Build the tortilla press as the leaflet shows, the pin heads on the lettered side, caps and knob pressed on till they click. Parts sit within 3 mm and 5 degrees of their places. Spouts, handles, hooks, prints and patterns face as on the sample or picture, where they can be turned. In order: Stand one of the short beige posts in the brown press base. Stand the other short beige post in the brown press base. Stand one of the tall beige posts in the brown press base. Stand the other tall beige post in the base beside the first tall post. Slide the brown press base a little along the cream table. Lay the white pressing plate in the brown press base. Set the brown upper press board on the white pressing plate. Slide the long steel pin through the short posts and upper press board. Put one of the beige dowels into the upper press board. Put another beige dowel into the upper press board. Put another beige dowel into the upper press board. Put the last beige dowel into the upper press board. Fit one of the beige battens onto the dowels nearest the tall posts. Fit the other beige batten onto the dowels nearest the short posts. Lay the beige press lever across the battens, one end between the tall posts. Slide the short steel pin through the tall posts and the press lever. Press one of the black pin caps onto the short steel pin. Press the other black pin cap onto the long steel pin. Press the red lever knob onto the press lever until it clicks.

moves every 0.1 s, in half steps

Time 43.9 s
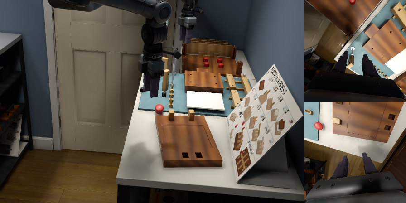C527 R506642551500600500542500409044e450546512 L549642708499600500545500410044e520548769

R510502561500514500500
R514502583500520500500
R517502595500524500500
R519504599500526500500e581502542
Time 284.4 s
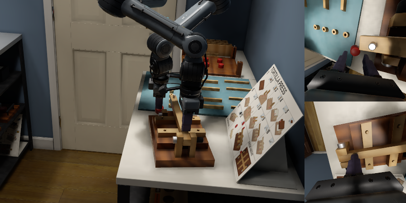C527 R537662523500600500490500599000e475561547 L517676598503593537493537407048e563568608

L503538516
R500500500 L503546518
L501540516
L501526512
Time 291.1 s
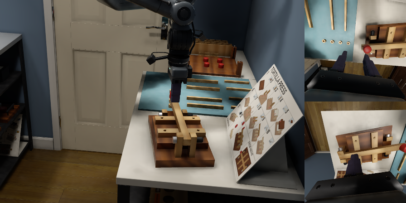C527 R526640532501600499490501599000e458544540 L532639601500600500484500401050e594538624

R481476517502500502540e478482496 L504482528
R491488509500500502540 L501492514
R498498502500500500533
hold
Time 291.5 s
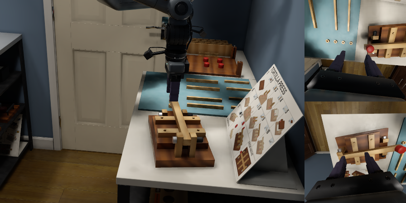C527 R524637535500600500490500599061e455542540 L533637605500600500484500401060e596537626

hold
R500500500
hold
hold
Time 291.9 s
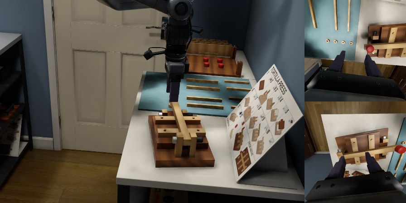C527 R524637535500600500490500599061e455542540 L533637605500600500484500401060e596537626

hold
hold
hold
hold
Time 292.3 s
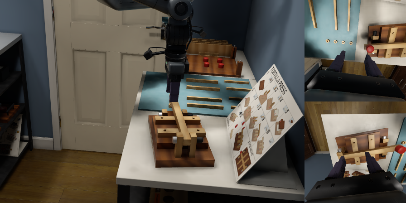C527 R524637535500600500490500599061e455542540 L533637605500600500484500401060e596537626

done
